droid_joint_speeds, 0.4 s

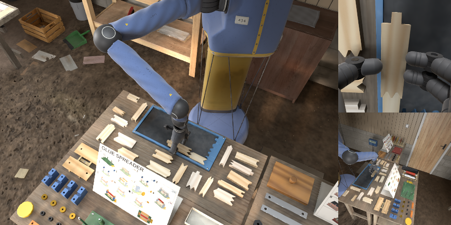R joints 96 54 -122 113 -63 -8 -5, 638 -357 50, 0 0 -100, -88 47 0, 31, tips 0 -29 159, 15 25 160, -15 25 160. Torso joints 786. Base. Camera 1330 -368 1326, -58 -3 -81, -4 100 -1

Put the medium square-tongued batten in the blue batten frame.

[-0.02, 0.02, 0.03, 0.00, -0.01, -0.01, -0.03, 0.89, 0.000, 0.000, 0.000, 0.000, 0.000, 0.000, 0.000, 0.000, 0.000, 0.003, 0.000, 0.000, 0.000]
